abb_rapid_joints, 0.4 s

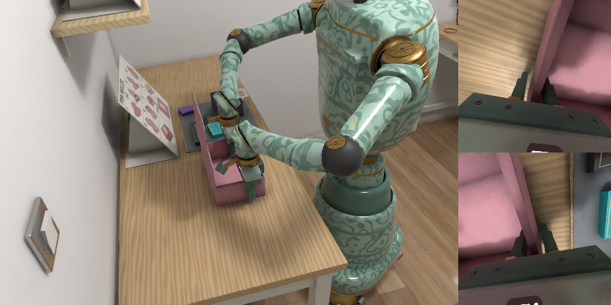R joints 85 17 -101 86 103 -88 98, 481 -49 22, 1 1 -100, 1 -100 -1, 28. L joints 78 39 -90 98 100 -94 91, 478 179 25, 1 -1 -100, 2 -100 1, 28. Torso joints 310. Base. Camera 656 1005 819, -12 -79 -60, -97 22 -9
T_ROB_R: MoveAbsJ [85.0,16.8,-101.4,86.3,103.4,-87.7,97.6], vmax, fine, tool0;
T_ROB_R: g_MoveTo 27.9;
T_ROB_L: MoveAbsJ [77.5,38.6,-90.5,98.0,100.0,-94.2,91.0], vmax, fine, tool0;
T_ROB_L: g_MoveTo 28.3;
Set_torso [310.4];
Set_base [0.0,0.0,0.0];

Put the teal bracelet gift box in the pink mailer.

T_ROB_R: MoveAbsJ [90.9,19.0,-100.3,91.6,109.9,-92.0,100.9], vmax, fine, tool0;
T_ROB_R: g_MoveTo 30.9;
T_ROB_L: MoveAbsJ [83.6,41.7,-89.2,103.6,107.7,-99.0,92.8], vmax, fine, tool0;
Set_base [0.2,-0.2,0.0];
